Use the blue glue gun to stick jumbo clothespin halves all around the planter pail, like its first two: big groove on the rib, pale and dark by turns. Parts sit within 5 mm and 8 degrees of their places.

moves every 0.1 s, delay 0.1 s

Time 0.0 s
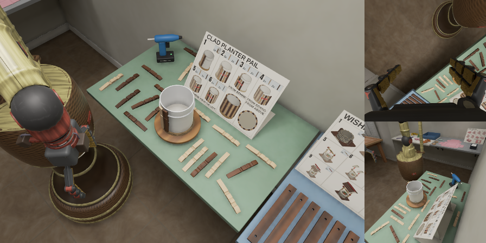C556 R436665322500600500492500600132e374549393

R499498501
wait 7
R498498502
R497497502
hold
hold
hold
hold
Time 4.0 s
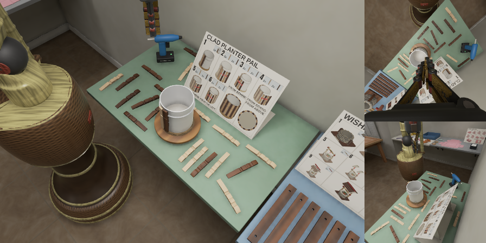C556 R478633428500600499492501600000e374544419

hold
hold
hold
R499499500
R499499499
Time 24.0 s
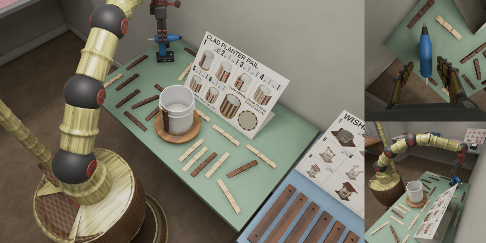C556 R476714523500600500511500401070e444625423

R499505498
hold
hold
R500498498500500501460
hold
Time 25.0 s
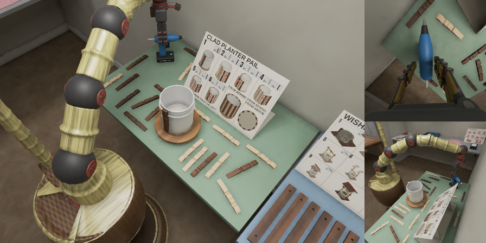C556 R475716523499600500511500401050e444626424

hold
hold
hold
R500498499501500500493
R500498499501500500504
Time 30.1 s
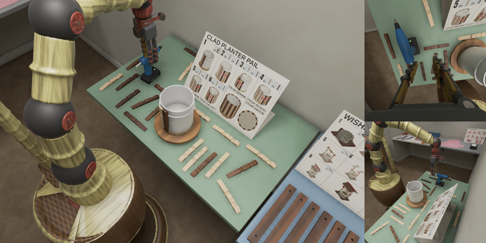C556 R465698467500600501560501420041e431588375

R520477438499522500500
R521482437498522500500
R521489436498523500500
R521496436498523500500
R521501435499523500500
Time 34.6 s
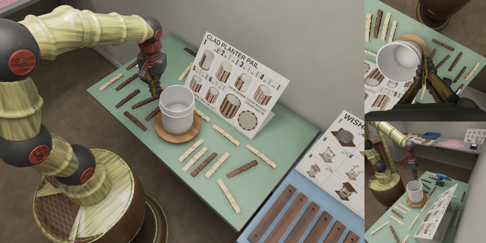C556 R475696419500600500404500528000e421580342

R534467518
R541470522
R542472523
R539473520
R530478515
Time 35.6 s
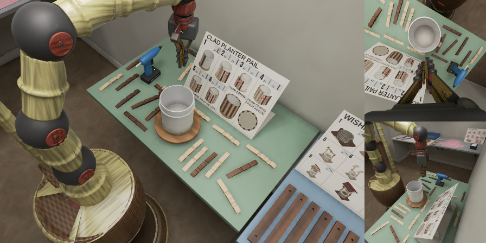C556 R501672434500600500404499528000e434582356

hold
hold
R500499499
hold
R500499499
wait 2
R500499498
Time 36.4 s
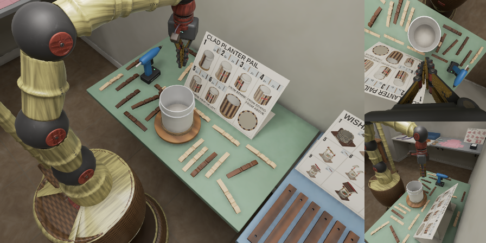C556 R501673434500600500404500528000e434582356

R497500500500496500540
R491502504500490500500
R480505512500479500500
R468510521500465500500
R460513527500455500500
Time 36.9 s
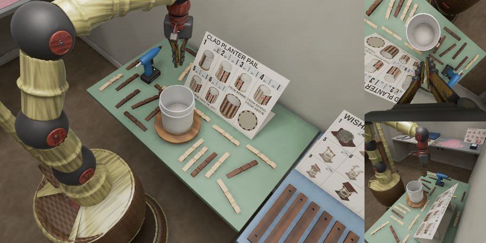C556 R496675438500600500400500506007e433582357

R456514529501451500500
R455514529501450501500
R455515529501449501500
R455515530501449501500
R455515530500449501500
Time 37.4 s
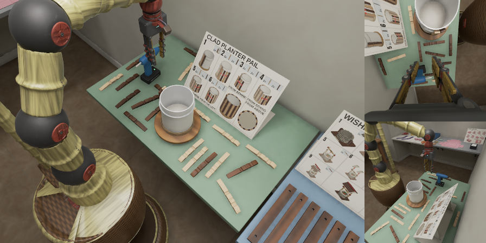C556 R473683454500600500433500426040e430583363

R455515530500449501500
R455515530501448501500
R455514530501448501500
R455514530501449501500
R457517529501452501500
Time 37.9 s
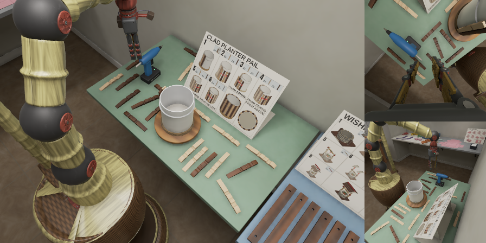C556 R451691469501600499511499401040e426586373

R461522526501456501500
R470531519501466501500
R482543511501479501500
R493553504501490501500
R498559500
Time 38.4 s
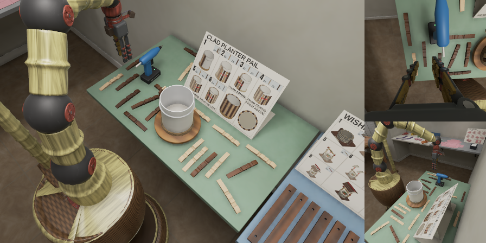C556 R433709482501600499572499431040e422593387

R500557499501500501500
R500552498
R501539498
R501524498
R501510499
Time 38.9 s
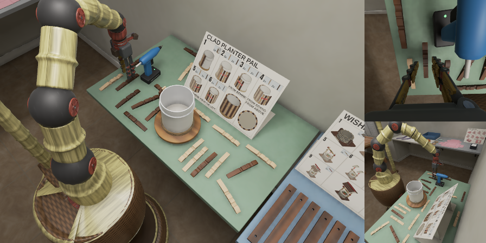C556 R433734482500600499574500432040e423602398

R500503498
hold
hold
hold
R500503500500500500490
R500509501
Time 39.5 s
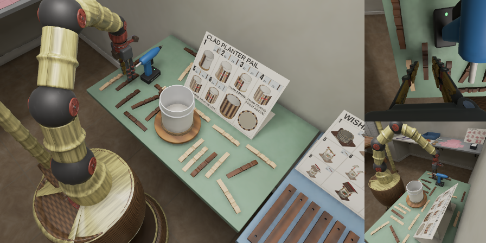C556 R433737482500600500573500432040e424603399

R500515501
R500516500
R500513499
R500508498
hold
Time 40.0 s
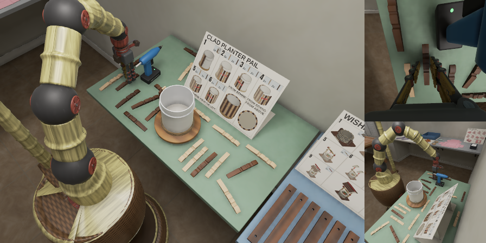C556 R433745483500600499573500432030e424607403

hold
hold
R500498499500500500484
hold
hold
hold
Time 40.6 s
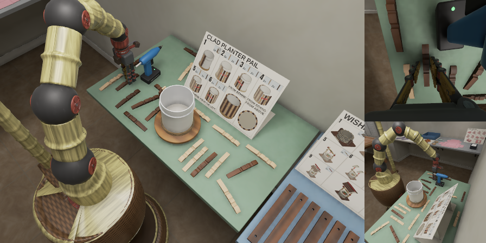C556 R433746483500600500573500432030e424607404

hold
hold
hold
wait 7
R500491499
R499484499
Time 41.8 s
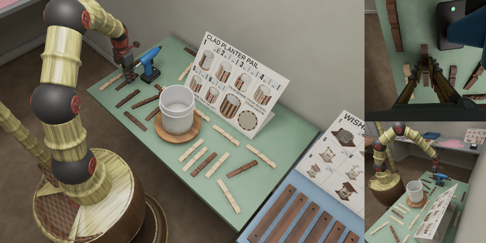C556 R433746482500600500573500432018e424607404

R497478502
R496478506
R503484517500500500500
R514492529
R526498539
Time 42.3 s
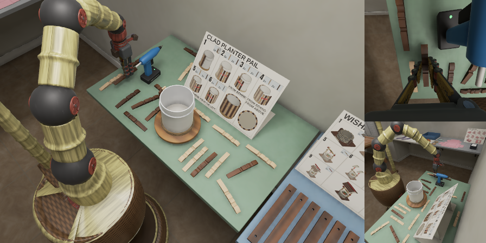C556 R432738485500600500573500432018e423605402

R532500542
R529504536
R522510526
R512515514
R505516505
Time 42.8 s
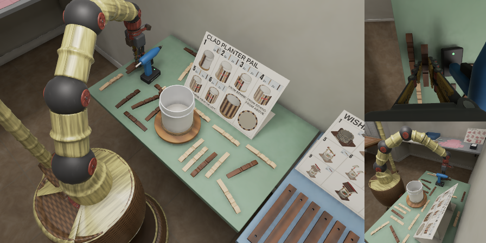C556 R446740505499600499573500432018e431617416

R501512500
R500506498501500500514
hold
hold
hold
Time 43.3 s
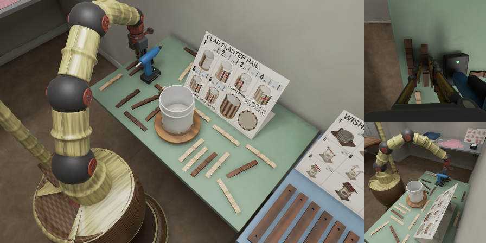C556 R447746507500600500573500432018e431620418

hold
hold
hold
hold
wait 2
R500491499
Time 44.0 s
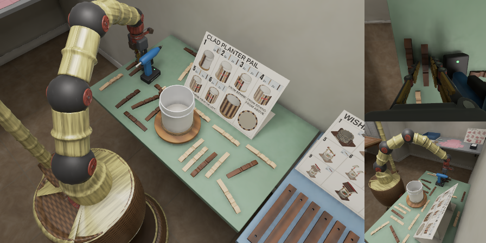C556 R447746507500600500573500432032e432620418

R499483498500502500508
R496475496500509500500
R492474493500519500500
R487479490500533500500
R483487487500545500500
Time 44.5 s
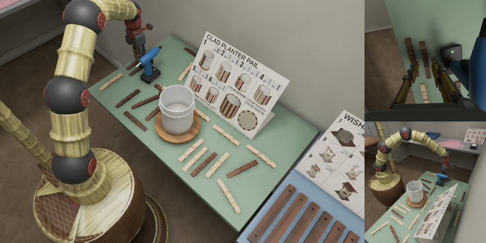C556 R445736505500600500559501419040e430616415

R480493484500552500500
R479495484500554500500
R479495483499555500500
R479495483499555500500
R479495483500555500500
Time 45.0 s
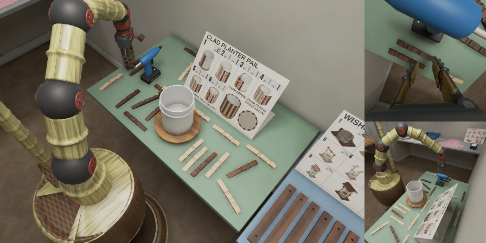C556 R434734498500600500468500405040e425609409

R479495483500555500500
R479495483500555500500
R479496484500555500500
R479496484500555500500
R479495483500555501500
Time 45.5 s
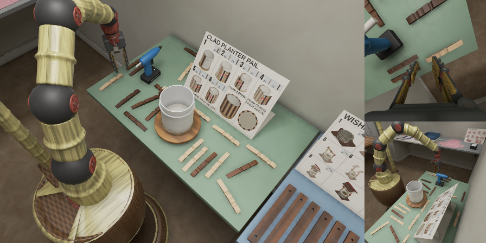C556 R424732490500600501406501466040e420604402

R479495483500555501500
R481497484500552501500
R484504487500543500500
R488510490499532500500
R493512494499518501500
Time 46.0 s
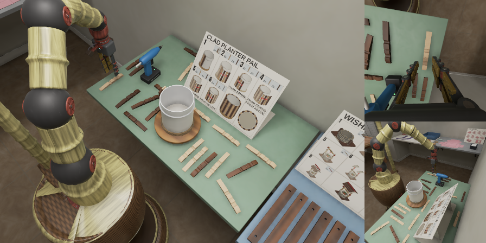C556 R413733482501600500420500559040e415601397

R498511497500507501500
R500506498
hold
hold
hold
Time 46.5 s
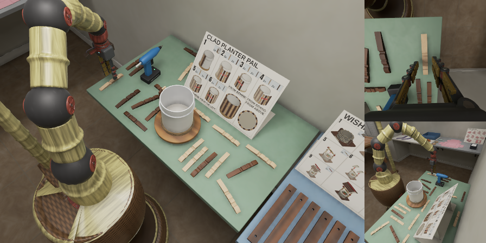C556 R412737482500600500427500568040e415603399

R501503500500500500490
R501509500
R501515500
R501516500
R501513499
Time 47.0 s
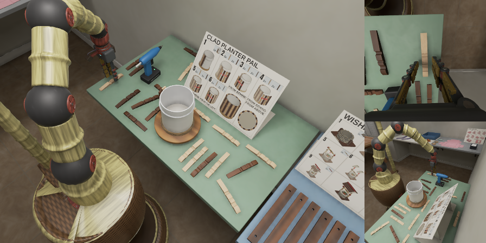C556 R412741482500600500427500568040e415605401

R500507499
R500502499
hold
hold
R500499498500500500484
hold
